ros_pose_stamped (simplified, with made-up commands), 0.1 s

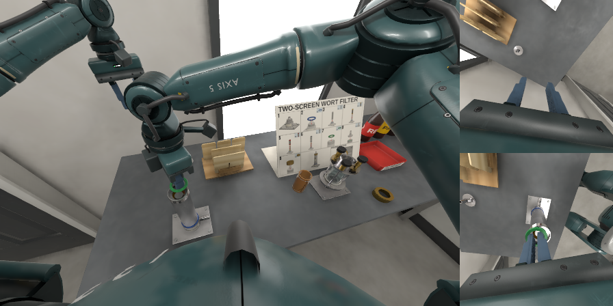R 319 141 238, -4 5 -100, -77 -64 0, 7. L 540 320 329, 0 0 -100, -58 81 0, 40. Base. Head 3 45. Camera 111 4 549, 71 4 -70, 5 -100 0
right_pose: {position: {x: 0.3195, y: 0.1409, z: 0.2381}, orientation: {x: -0.905, y: 0.423, z: 0.028, w: 0.016}}
right_gripper: {position: 0.0068}
left_pose: {position: {x: 0.5396, y: 0.3203, z: 0.3287}, orientation: {x: -0.305, y: 0.952, z: 0.001, w: 0.001}}
left_gripper: {position: 0.0404}
base: {forward: 0.0000, left: 0.0000, turn_left: 0.000}
head: {pan: 0.052, tilt: 0.780}

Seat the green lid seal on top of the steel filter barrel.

right_pose: {position: {x: 0.3100, y: 0.1437, z: 0.2322}, orientation: {x: -0.906, y: 0.423, z: 0.028, w: 0.016}}
right_gripper: {position: 0.0110}
left_pose: {position: {x: 0.5398, y: 0.3204, z: 0.3286}, orientation: {x: -0.305, y: 0.952, z: 0.001, w: 0.001}}
